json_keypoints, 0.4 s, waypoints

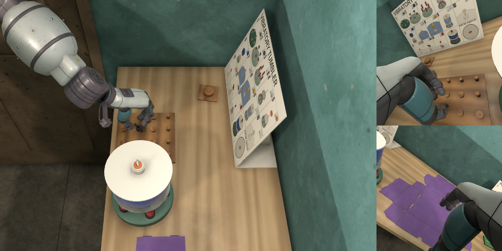R 563 -149 206, 0 -1 -100, 100 0 0, 119, tips 21 -14 152, 30 130 154, 6 130 154. L 686 422 102, 0 1 -100, -88 -47 0, 22, tips 21 -37 153, 34 -79 155, 9 -79 154. Base. Camera 756 -258 1098, 7 55 -83, 100 -8 3
{"right": {"points": [563.1, -147.7, 326.2, 493.4, -148.3, 206.3, 632.4, -148.9, 206.1], "thumb": [21.4, -13.6, 151.9], "index": [29.9, 129.6, 153.6], "middle": [5.8, 130.3, 154.5]}, "left": {"points": [685.6, 421.2, 221.5, 667.2, 412.5, 101.5, 704.1, 432.2, 101.6], "thumb": [21.4, -36.9, 153.2], "index": [33.6, -78.8, 154.7], "middle": [9.0, -79.3, 154.3]}, "base": [0.0, 0.0, 0.000]}

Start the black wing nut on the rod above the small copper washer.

{"right": {"points": [563.2, -147.8, 327.1, 493.6, -148.3, 207.1, 632.6, -148.9, 207.0], "thumb": [21.2, -13.5, 151.9], "index": [30.0, 129.5, 153.6], "middle": [5.7, 130.2, 154.5]}, "left": {"points": [683.7, 450.3, 168.4, 667.0, 438.5, 48.3, 698.9, 464.3, 48.4], "thumb": [21.4, -36.8, 153.1], "index": [33.6, -79.8, 154.7], "middle": [9.0, -79.9, 154.3]}, "base": [-0.1, -0.2, 0.000]}
